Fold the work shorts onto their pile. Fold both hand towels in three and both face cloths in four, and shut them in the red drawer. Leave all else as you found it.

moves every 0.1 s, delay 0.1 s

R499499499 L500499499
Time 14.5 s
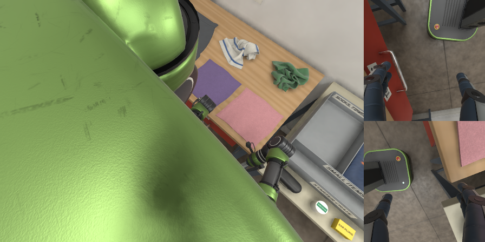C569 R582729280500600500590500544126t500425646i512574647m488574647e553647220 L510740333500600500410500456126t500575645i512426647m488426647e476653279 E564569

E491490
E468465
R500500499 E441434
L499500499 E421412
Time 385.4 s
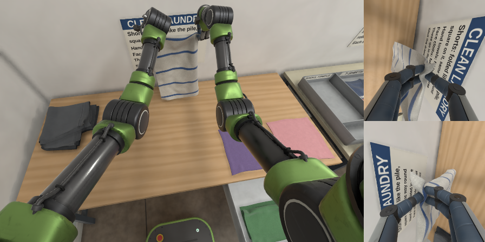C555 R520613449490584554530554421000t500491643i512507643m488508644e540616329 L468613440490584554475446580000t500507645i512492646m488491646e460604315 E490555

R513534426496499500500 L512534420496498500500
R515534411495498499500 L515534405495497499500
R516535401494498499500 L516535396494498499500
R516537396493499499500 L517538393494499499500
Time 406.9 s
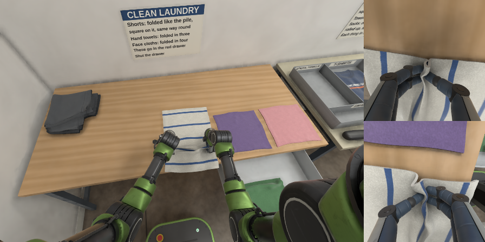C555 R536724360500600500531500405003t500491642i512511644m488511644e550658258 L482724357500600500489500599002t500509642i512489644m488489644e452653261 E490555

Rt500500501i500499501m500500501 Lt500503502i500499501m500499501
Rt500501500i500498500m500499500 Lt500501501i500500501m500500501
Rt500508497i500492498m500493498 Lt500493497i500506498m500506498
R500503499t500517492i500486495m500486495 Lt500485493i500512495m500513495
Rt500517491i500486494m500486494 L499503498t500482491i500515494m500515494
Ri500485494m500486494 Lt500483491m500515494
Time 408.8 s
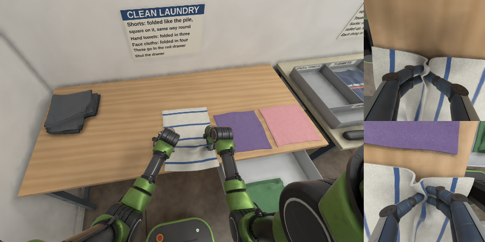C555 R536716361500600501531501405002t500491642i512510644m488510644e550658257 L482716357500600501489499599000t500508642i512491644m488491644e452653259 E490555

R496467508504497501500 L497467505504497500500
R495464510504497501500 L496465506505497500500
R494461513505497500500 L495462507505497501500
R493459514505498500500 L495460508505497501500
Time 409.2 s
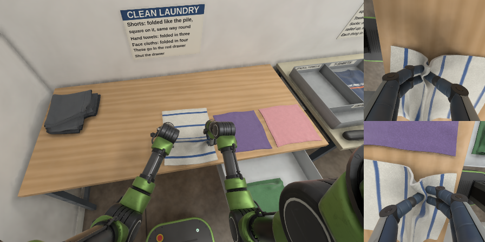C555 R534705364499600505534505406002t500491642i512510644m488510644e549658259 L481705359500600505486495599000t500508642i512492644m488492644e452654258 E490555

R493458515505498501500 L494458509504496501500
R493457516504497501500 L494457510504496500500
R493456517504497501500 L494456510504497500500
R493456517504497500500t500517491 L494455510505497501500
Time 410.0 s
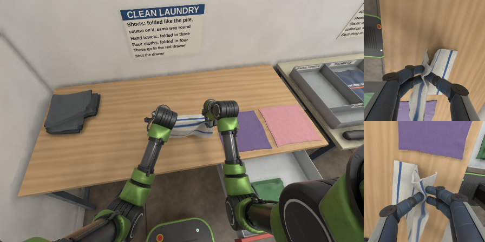C555 R530676375497599516540516410002t500491642i512510644m488510644e548656272 L477676366498599516479484596000t500508642i512492644m488492644e454651264 E490555

R494458514504497501500 L494459508504497501500
R493458514505497501500 L494459509505497501500
R493458514505497501500 L494458509505497501500
R493458513505497501500 L494458509505497501500
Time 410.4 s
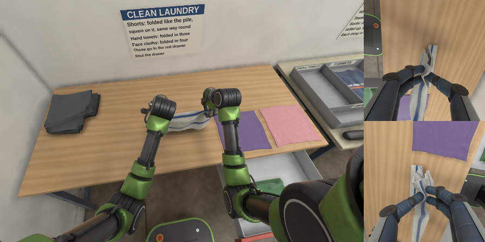C555 R527662380495598521543521412001t500491642i512510644m488509644e547654280 L475663370496598521476479595000t500508642i512492644m488492644e455649269 E490555

R493458513504497501500 L494458509505497501500
R492458514504497501500 L493458509504497501500
R492457514505497501500 L493457509504497501500
R492457514505497501500 L493457509504496501500
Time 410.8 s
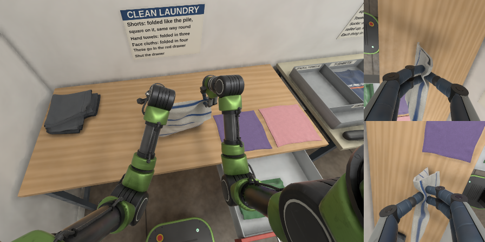C555 R525649386494597525545525415001t500491642i512510644m488509644e545650289 L473649373494596526473474593000t500508642i512492644m488492644e457646275 E490555

R492457514505497501500 L493457509505496501500
R492457514505497501500 L493457509505497501500
R492457514505497501500 L493457509505497501500
R491456514505497501500 L493456509505497501500
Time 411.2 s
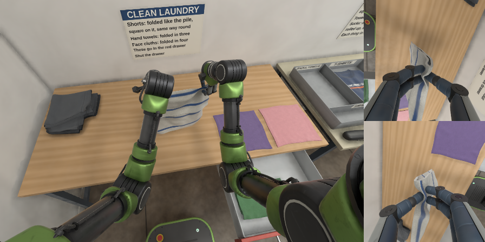C555 R523634391492595530548531418001t500491642i512510644m488509644e544645298 L471634377492595530470469590000t500508642i512492644m488492644e459642282 E490555

R491456514504497501500 L493457509505497501500
R492458513504497501500 L493459509504497501500
R494470509 L495470506503498501500
Lm500514494
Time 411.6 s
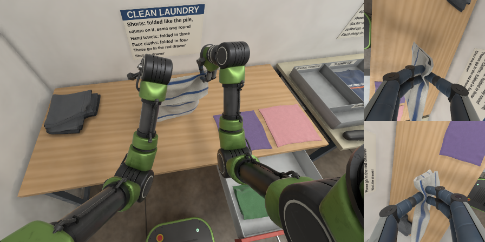C555 R520620396489593534550535421001t500491642i512510644m488509644e542639307 L469620381490593535467464587000t500508642i512492644m488492644e461636289 E490555

hold
R499498498501500500500
hold
hold
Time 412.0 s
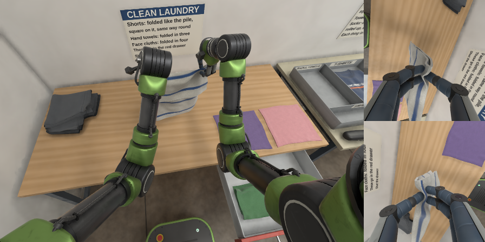C555 R519618397489593535551536422001t500491642i512510644m488509644e542639308 L468618381489593535467463587000t500508642i512492644m488492644e461636290 E490555

hold
hold
L499500498
hold
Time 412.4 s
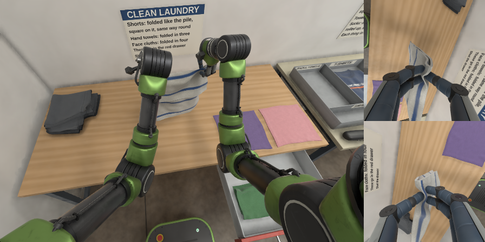C555 R519618397489593536551536422001t500491642i512510644m488509644e542639308 L468618381489593535467463587000t500508642i512492644m488492644e461636290 E490555

hold
L499499498
hold
hold
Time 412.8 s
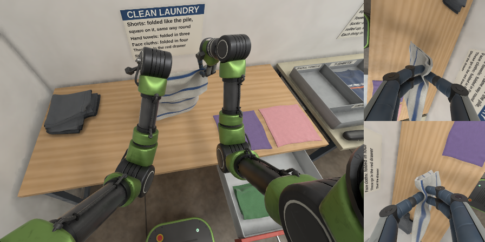C555 R519618397489593536551536422001t500491642i512510644m488509644e542639308 L468618381489593535467463587000t500508642i512492644m488492644e461636290 E490555

hold
hold
B497497499
B492490498
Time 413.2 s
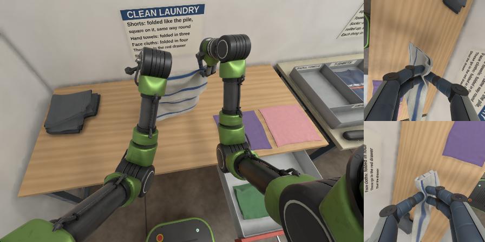C555 R519618397489593536551536422001t500491642i512510644m488509644e543639307 L468618381489593535467463587000t500508642i512492644m488492644e462636289 E490555

B486482497
B481475496
B475469494
B470463492
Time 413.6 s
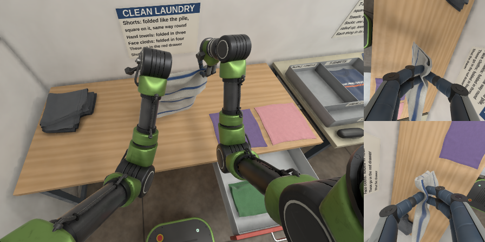C555 R520618396489593536551536422001t500491642i512510644m488509644e546639306 L469618380489593535467463587000t500508642i512492644m488492644e465636288 E490555

B466458491
B463453491
B460450491
B458448490
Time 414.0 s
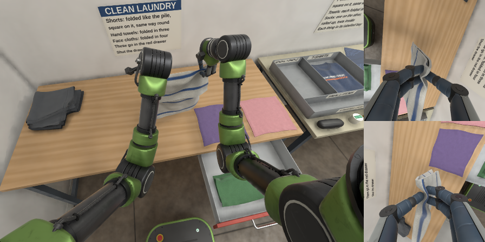C555 R520618396489593536551536422001t500491642i512510644m488509644e546639306 L469618381489593535467463587000t500508642i512492644m488492644e465636288 E490555

B457447489
B457446489
B457446489
B458448490
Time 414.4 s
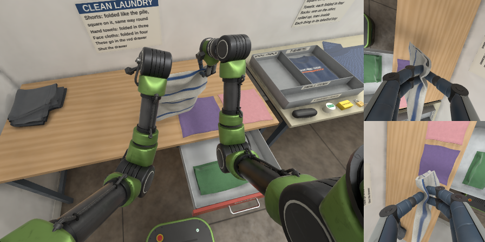C555 R519618397489593536551536422001t500491642i512510644m488509644e546639306 L468618381489593536467463587000t500508642i512492644m488492644e465636288 E490555

B461452491
B465456491
B468460492
R497499500 B473466493
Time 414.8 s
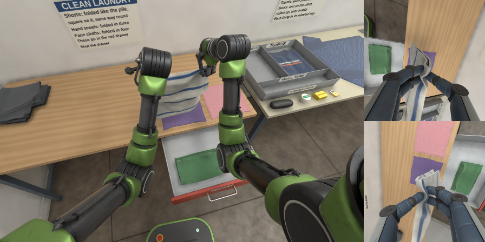C555 R519618397489593536551536422001t500491642i512510644m488509644e543639307 L468618381489593536467463587000t500508642i512492644m488492644e463636289 E490555

B478472494
B483479496
B489486498
B495494499
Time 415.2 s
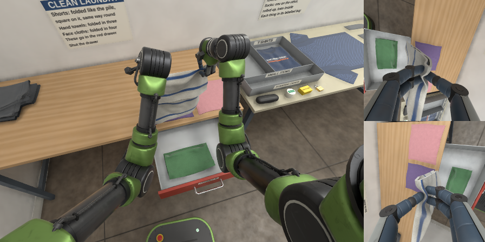C555 R519618397489593536551536422001t500491642i512510644m488509644e541639308 L467618381489593536467463587000t500508642i512492644m488492644e460636290 E490555

L496500500500500499500
L497500500
hold
L502498497
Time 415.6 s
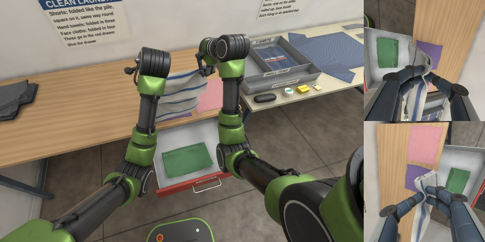C555 R519618397489593535551536422001t500491642i512510644m488509644e543639308 L468618381490593535466463587000t500508642i512492644m488492644e462636290 E490555

hold
hold
hold
hold
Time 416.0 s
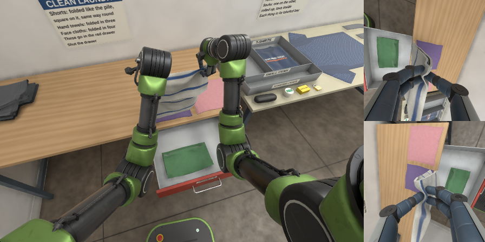C555 R519618397489593536551536422001t500491642i512510644m488509644e542639308 L468618381489593535466463587000t500508642i512492644m488492644e461636290 E490555

hold
hold
hold
hold
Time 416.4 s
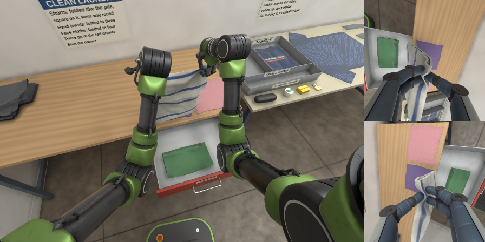C555 R519618397489593536551536422001t500491642i512510644m488509644e542639308 L468618381490593535466463587000t500508642i512492644m488492644e461636290 E490555

hold
hold
R499501499 L499501499
R499504499e500504501 L499504499e499504501
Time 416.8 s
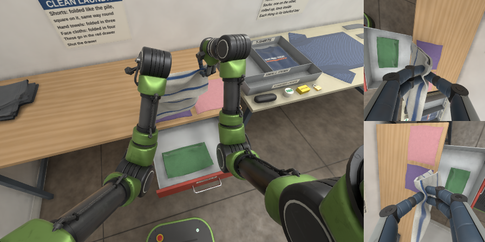C555 R519618397489593536551536422001t500491642i512510644m488509644e542639308 L468618381489593535466463587000t500508642i512492644m488492644e461636290 E490555

R499509499e500510501 L499510499e500510501
R500515498e500516502 L499516498e500516501
R500521498e500522501 L499521498e500522501
R500526499e500526500 L499526499e499526500
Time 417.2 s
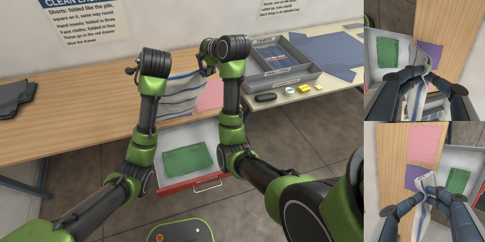C555 R519618397489593536551536422001t500491642i512510644m488509644e542640308 L468619381489593535466463587000t500508642i512492644m488492644e461637290 E490555

R499532499e500529497 L500531499e499529498
R499532499e500529497 L500532499e499529498
R499529498e500528498 L500529498e499528499
R499526498e500527500 L499527498e499527500
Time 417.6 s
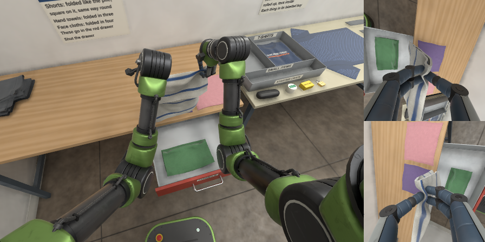C555 R519620397489593536551536422001t500491642i512510644m488509644e542641307 L468620381489593535466463587000t500508642i512492644m488492644e461638289 E490555

R499526498e500526501 L499526498e499526501
R500525498e500526501 L499525499e500526502
R500526499e500526501 L499525499e500526502
R500525499e500526502 L499525499e500526502
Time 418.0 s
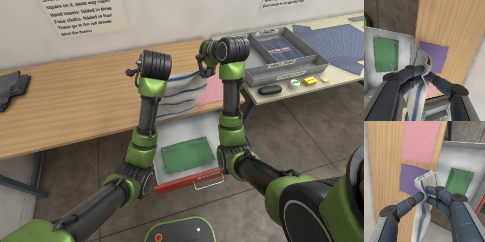C555 R519620397489593536551536422001t500491642i512510644m488509644e542641307 L468620381489593535466463587000t500508642i512492644m488492644e461638289 E490555

R499526499e500526501 L500526498e500527501
R499526498e500527500 L500527498e500527501
R499526498e500526501 L500526498e500526501
R500526498e500526501 L499526499e500526501
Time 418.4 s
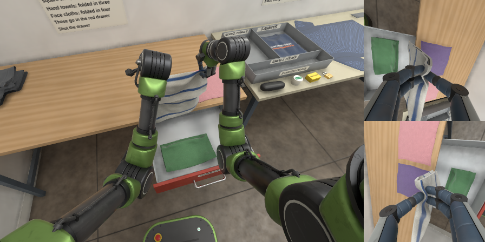C555 R519620397489593536551536422001t500491642i512510644m488509644e542641307 L468620381489593535466463587000t500508642i512492644m488492644e461638289 E490555

R500526499e500526501 L499526499e499526501
R500526499e500526501 L499526499e499526501
R499526499e500526501 L499526499e500526501
R499525499e500526501 L500525499e500526501
